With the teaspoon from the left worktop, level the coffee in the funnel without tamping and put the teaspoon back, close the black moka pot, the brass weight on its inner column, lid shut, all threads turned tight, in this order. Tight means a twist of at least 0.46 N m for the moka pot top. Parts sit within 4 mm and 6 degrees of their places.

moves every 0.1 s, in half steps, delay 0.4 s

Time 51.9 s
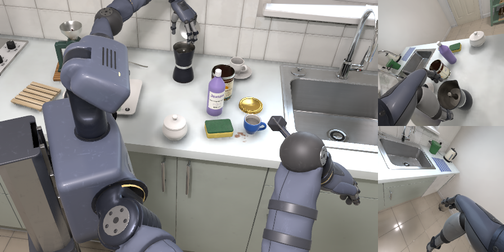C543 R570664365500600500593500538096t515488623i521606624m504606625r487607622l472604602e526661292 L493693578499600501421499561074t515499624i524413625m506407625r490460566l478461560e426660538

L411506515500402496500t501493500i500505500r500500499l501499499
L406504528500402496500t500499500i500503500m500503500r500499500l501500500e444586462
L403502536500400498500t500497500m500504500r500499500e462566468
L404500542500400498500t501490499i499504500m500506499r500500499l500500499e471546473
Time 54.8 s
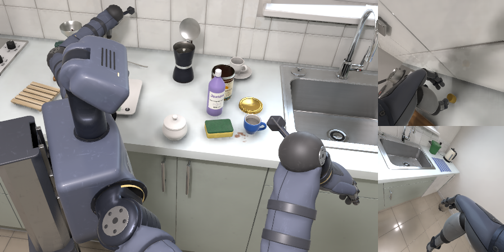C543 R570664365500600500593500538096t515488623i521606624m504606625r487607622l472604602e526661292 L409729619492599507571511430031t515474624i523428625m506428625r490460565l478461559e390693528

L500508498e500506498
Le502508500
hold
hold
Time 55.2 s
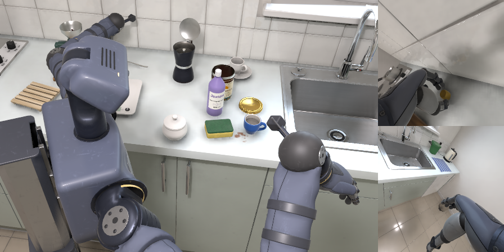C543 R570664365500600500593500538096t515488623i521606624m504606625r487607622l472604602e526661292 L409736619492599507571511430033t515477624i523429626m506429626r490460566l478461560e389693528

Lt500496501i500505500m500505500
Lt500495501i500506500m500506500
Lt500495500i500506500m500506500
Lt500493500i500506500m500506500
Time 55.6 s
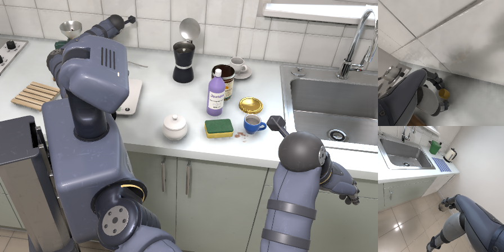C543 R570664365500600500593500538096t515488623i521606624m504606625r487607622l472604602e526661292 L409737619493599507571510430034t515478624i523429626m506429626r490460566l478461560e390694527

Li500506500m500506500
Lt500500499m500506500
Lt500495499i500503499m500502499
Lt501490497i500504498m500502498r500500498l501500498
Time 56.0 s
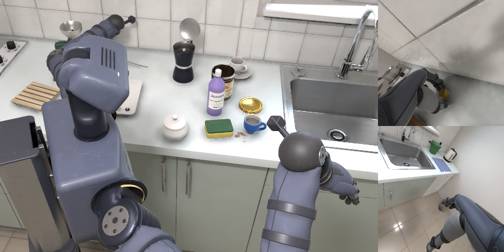C543 R570664365500600500593500538096t515488623i521606624m504606625r487607622l472604602e526661292 L409737619493599507571510430022t515472625i523436626m506436626r490460566l478461560e390694527

Lt502484496i499505498m500503497r500500497
Lm500505498l501500497
Li499507498r500500497
Lr500500497l501500497
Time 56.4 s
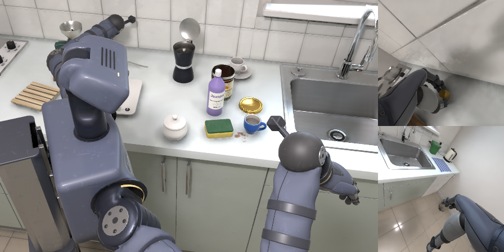C543 R570664365500600500593500538096t515488623i521606624m504606625r487607622l472604602e526661292 L409737619493599507571510430019t515472625i524438626m506438626r490460566l478461560e390694527

Lt502488497r500500497
Lr500500497l500500498
Li498507498r500500497l500500498
L500498500
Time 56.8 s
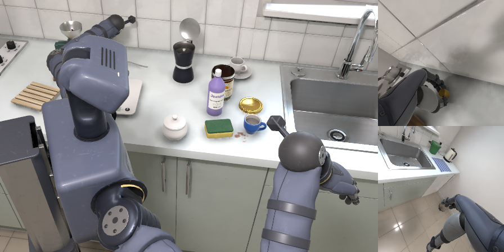C543 R570664365500600500593500538096t515488623i521606624m504606625r487607622l472604602e526661292 L409737619493599507571510430018t515470624i524437626m507438626r490460562l479461556e390694527

L502492500r499499498l500499498
L504480498
L513460493500502500500
L525440487r500499499l500499499
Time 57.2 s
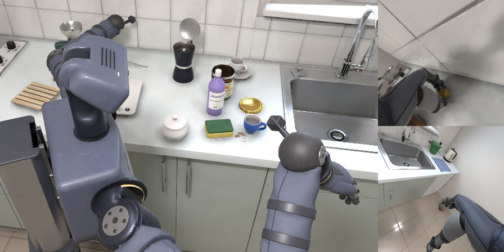C543 R570664365500600500593500538096t515488623i521606624m504606625r487607622l472604602e526661292 L409737619493599507571510430018t515470624i524437626m507438626r491460558l479461553e390694527

L540420482500504500500
L552406477500506500500
L557398472500506500500r500498499l500499499
L559394472500506500500
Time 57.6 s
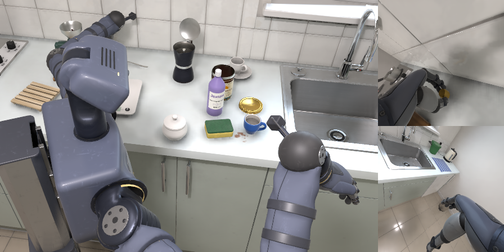C543 R570664365500600500593500538096t515488623i521606624m504606625r487607622l472604602e526661292 L412729618493599508570510430018t515470624i524437626m507438626r490459557l479459552e390693528

L561394472498506500500
L563400469498506500500
L571414467500508500500
L578432462500508500500
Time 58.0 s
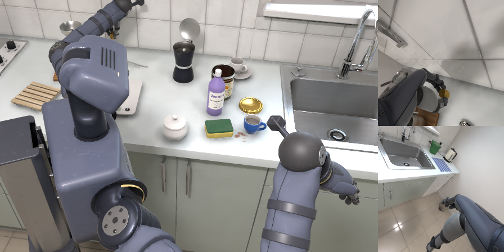C543 R570664365500600500593500538096t515488623i521606624m504606625r487607622l472604602e526661292 L423708612493599508567511427018t515470624i524437626m507438626r490457556l478458551e393687531

L590456457500510500500
L602478453498510500500
L609492449498512500500e543454510
L611500448500512500500e543452508
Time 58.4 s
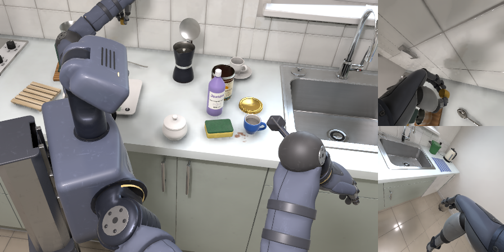C543 R570664365500600500593500538096t515488623i521606624m504606625r487607622l472604602e526661292 L441688604494599509562511423018t515470624i524437626m507438626r490457556l478458551e401677534

L611504446500512500500
L611512446498512500500
L609518449498512498500
L608524451500512498500
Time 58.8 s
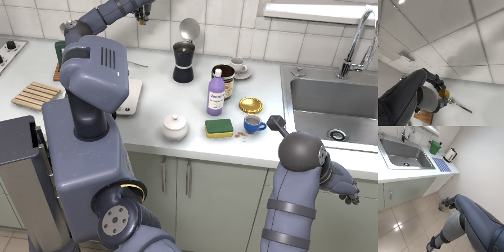C543 R570664365500600500593500538096t515488623i521606624m504606625r487607622l472604602e526661292 L461686595494599509556511418018t515470624i524437626m507438626r490457556l478458551e409668537

L596528454500510498500
L580526462500508498500
L556522474500506500500
L533520485498504500500
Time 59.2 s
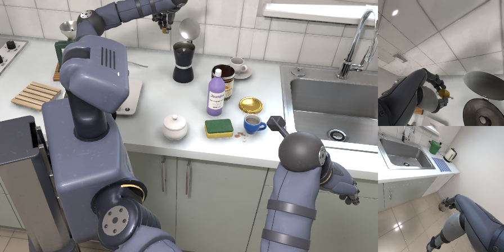C543 R570664365500600500593500538096t515488623i521606624m504606625r487607622l472604602e526661292 L485690583494599509549511414018t515470624i524437626m507438626r490457556l478458551e423660538

L513516493e510496499
L502510498500502498500e496494498
L498504500e496500500
L500502500
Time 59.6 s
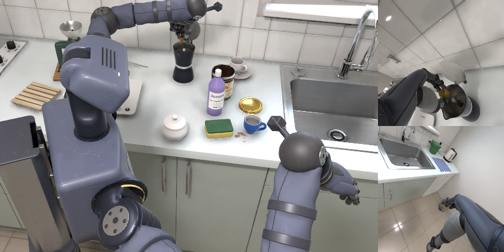C543 R570664365500600500593500538096t515488623i521606624m504606625r487607622l472604602e526661292 L498696577495599509545511411018t515470624i524437626m507438626r490457556l478458551e432658537

L500502500
hold
hold
hold
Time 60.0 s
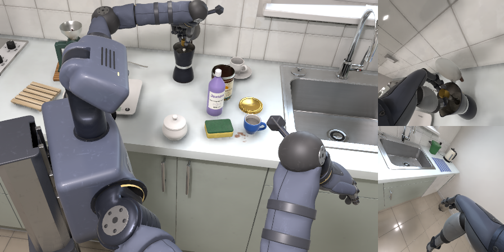C543 R570664365500600500593500538096t515488623i521606624m504606625r487607622l472604602e526661292 L498697577495599509544510411018t515470624i524437626m507438626r490457556l478458551e432658537

L500504500
L500510498
L500516498
L500520498
L500522500
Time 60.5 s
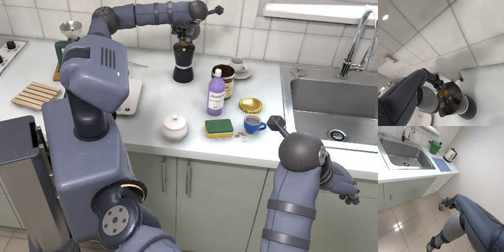C543 R570664365500600500593500538096t515488623i521606624m504606625r487607622l472604602e526661292 L498698577496599509544510411018t515470624i524437626m507438626r490457556l478458551e432658537

L500520500
L500516500
L500514498
L500510498
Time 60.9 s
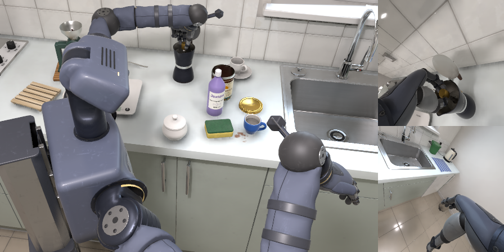C543 R570664365500600500593500538096t515488623i521606624m504606625r487607622l472604602e526661292 L498702577495599509545510411018t515470624i524437626m507438626r490457556l478458551e432660538

L500506500
hold
L500502500
hold
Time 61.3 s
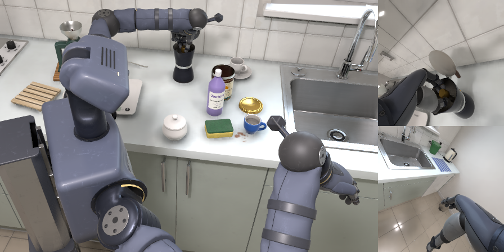C543 R570664365500600500593500538096t515488623i521606624m504606625r487607622l472604602e526661292 L498705576495599509544510411018t515470624i524437626m507438626r490457556l478458551e432661538

hold
Lt502491497i499506498m500504498
Lt501497499i500502499m500502499
Lt500501500i500499500m500499500
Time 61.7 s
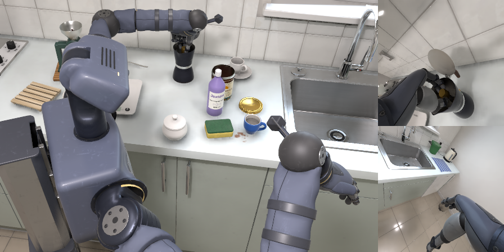C543 R570664365500600500593500538096t515488623i521606624m504606625r487607622l472604602e526661292 L498706577496599509544510411018t515470624i524437626m507438626r490457556l478458551e432661538

Lt500502500i500497500m500497500
Lt500503500i500496500m500496500
Lt500503500m500496500
Lt500501500i500497500m500497500r500501502l500501501
Li500499500r500502504l500502504
